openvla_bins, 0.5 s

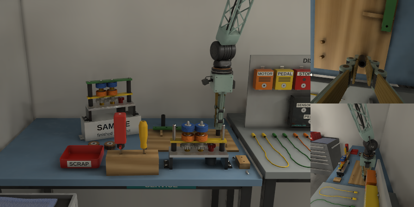R 294 93 1514, 0 96 29, 0 -29 96, 19. Camera 563, 0 -96 -29

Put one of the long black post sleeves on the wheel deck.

122 88 71 128 128 128 14
